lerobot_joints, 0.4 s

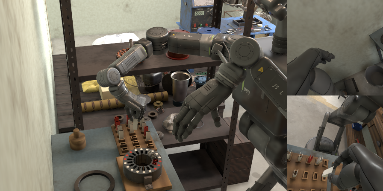R joints 89 44 -100 78 120 -100 -119, 422 -268 139, 1 -7 -100, -90 44 -4, 5, tips 15 32 124, 16 60 125, 7 44 65, -10 41 57, -21 40 52. L joints 105 55 -63 113 82 -103 54, 424 239 431, 0 0 -100, -100 0 0, 96, tips 15 12 123, 21 -106 124, 4 -106 125, -13 -107 122, -28 -104 102. Torso joints 350. Camera 806 901 964, -29 -81 -50, -94 34 0
{"right_j1.pos": 89.2, "right_j2.pos": 43.9, "right_j3.pos": -100.0, "right_j4.pos": 77.9, "right_j5.pos": 120.0, "right_j6.pos": -99.6, "right_j7.pos": -119.2, "right_grip.pos": 5, "right_thumb_x.pos": 15.0, "right_thumb_y.pos": 32.3, "right_thumb_z.pos": 123.9, "right_index_x.pos": 15.6, "right_index_y.pos": 60.0, "right_index_z.pos": 125.1, "right_middle_x.pos": 6.6, "right_middle_y.pos": 43.5, "right_middle_z.pos": 65.0, "right_ring_x.pos": -9.6, "right_ring_y.pos": 40.9, "right_ring_z.pos": 57.1, "right_little_x.pos": -21.2, "right_little_y.pos": 40.1, "right_little_z.pos": 52.0, "left_j1.pos": 104.9, "left_j2.pos": 55.2, "left_j3.pos": -62.5, "left_j4.pos": 113.4, "left_j5.pos": 81.5, "left_j6.pos": -102.8, "left_j7.pos": 54.2, "left_grip.pos": 100, "left_thumb_x.pos": 15.1, "left_thumb_y.pos": 12.0, "left_thumb_z.pos": 123.1, "left_index_x.pos": 21.1, "left_index_y.pos": -105.7, "left_index_z.pos": 124.2, "left_middle_x.pos": 4.0, "left_middle_y.pos": -106.2, "left_middle_z.pos": 125.3, "left_ring_x.pos": -12.5, "left_ring_y.pos": -106.9, "left_ring_z.pos": 121.6, "left_little_x.pos": -28.1, "left_little_y.pos": -104.4, "left_little_z.pos": 102.2, "t1.pos": 350.2}

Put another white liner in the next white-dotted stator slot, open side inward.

{"right_j1.pos": 91.2, "right_j2.pos": 45.0, "right_j3.pos": -101.1, "right_j4.pos": 83.2, "right_j5.pos": 125.2, "right_j6.pos": -79.1, "right_j7.pos": -72.3, "right_grip.pos": 0, "right_thumb_x.pos": 15.9, "right_thumb_y.pos": 39.9, "right_thumb_z.pos": 122.0, "right_index_x.pos": 16.4, "right_index_y.pos": 53.2, "right_index_z.pos": 122.3, "right_middle_x.pos": 6.6, "right_middle_y.pos": 44.5, "right_middle_z.pos": 62.9, "right_ring_x.pos": -10.2, "right_ring_y.pos": 41.6, "right_ring_z.pos": 56.4, "right_little_x.pos": -21.2, "right_little_y.pos": 41.0, "right_little_z.pos": 51.6, "left_j1.pos": 105.1, "left_j2.pos": 55.1, "left_j3.pos": -62.5, "left_j4.pos": 113.3, "left_j5.pos": 81.6, "left_j6.pos": -103.0, "left_j7.pos": 54.1, "left_grip.pos": 100, "left_thumb_x.pos": 15.1, "left_thumb_y.pos": 12.0, "left_thumb_z.pos": 123.1, "left_index_x.pos": 21.1, "left_index_y.pos": -105.7, "left_index_z.pos": 124.2, "left_middle_x.pos": 4.0, "left_middle_y.pos": -106.2, "left_middle_z.pos": 125.3, "left_ring_x.pos": -12.5, "left_ring_y.pos": -106.9, "left_ring_z.pos": 121.6, "left_little_x.pos": -28.1, "left_little_y.pos": -104.4, "left_little_z.pos": 102.2, "t1.pos": 349.1}
